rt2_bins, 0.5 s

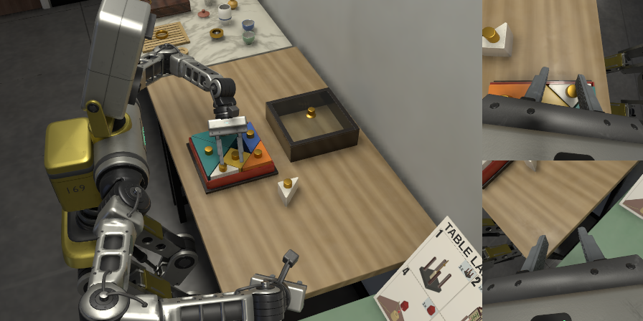R 365 -409 158, 35 61 -71, 87 -50 0, 51. L 339 63 101, -6 -69 -72, -100 9 0, 45. Base. Camera 171 -1044 1192, 12 70 -70, 98 -22 -4

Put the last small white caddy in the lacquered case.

0 128 128 128 128 128 128 137 204 83 131 138 128 108 136 128 128 128
